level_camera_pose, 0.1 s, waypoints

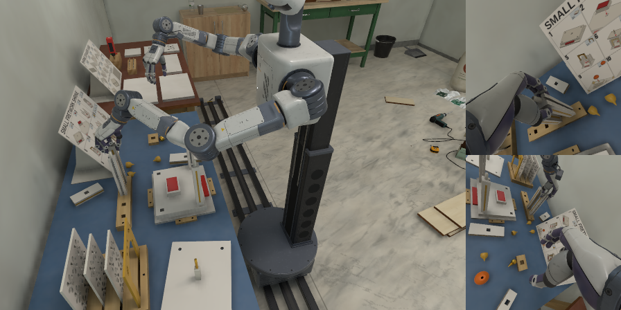R -346 567 1277, 0 100 0, -44 0 -90, 70, tips 16 4 125, 24 90 126, 6 89 125, -10 40 66, -22 39 60. L -466 680 893, 0 100 0, 97 0 25, 20, tips 15 -30 124, 24 -65 125, 7 -65 125, -10 -42 56, -22 -42 51. Base. Camera 895, -1 63 78, 100 1 0
R414642569500600500456500410070t500500500i500500500m500500500r500500500l500500500 L384670473500600500597500525020t500500500i500500500m500500500r500500500l500500500 B500500500

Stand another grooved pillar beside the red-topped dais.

R414642569500600500455500411071r500500499 L384660473500600500597500525005t504469487i498515494m499517493r499498499
